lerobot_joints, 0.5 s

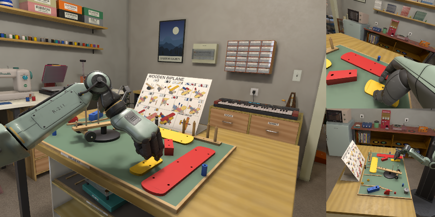R joints 68 -1 120 -34 -92 78, 156 -473 49, 17 -30 -94, -85 -52 2, 17, tips 20 31 149, 20 81 150, 8 52 90, -13 48 80. Torso joints 665. Base. Camera -401 -254 332, 89 -41 -22, -41 -91 5
{"j1.pos": 67.5, "j2.pos": -0.7, "j3.pos": 119.8, "j4.pos": -34.4, "j5.pos": -92.0, "j6.pos": 77.8, "grip.pos": 14, "thumb_x.pos": 19.5, "thumb_y.pos": 30.8, "thumb_z.pos": 149.0, "index_x.pos": 20.1, "index_y.pos": 80.8, "index_z.pos": 149.8, "middle_x.pos": 7.7, "middle_y.pos": 52.4, "middle_z.pos": 89.8, "ring_x.pos": -13.3, "ring_y.pos": 48.5, "ring_z.pos": 80.0, "t1.pos": 665.4, "forward.pos": 0.0, "left.pos": 0.0, "turn_left.pos": 0.0}

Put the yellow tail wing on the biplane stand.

{"j1.pos": 67.5, "j2.pos": -1.4, "j3.pos": 118.0, "j4.pos": -34.4, "j5.pos": -89.9, "j6.pos": 79.3, "grip.pos": 15, "thumb_x.pos": 19.1, "thumb_y.pos": 30.4, "thumb_z.pos": 148.5, "index_x.pos": 19.7, "index_y.pos": 81.0, "index_z.pos": 149.9, "middle_x.pos": 7.6, "middle_y.pos": 52.3, "middle_z.pos": 90.0, "ring_x.pos": -13.3, "ring_y.pos": 48.3, "ring_z.pos": 79.2, "t1.pos": 665.4, "forward.pos": -0.1, "left.pos": 0.0, "turn_left.pos": 0.0}
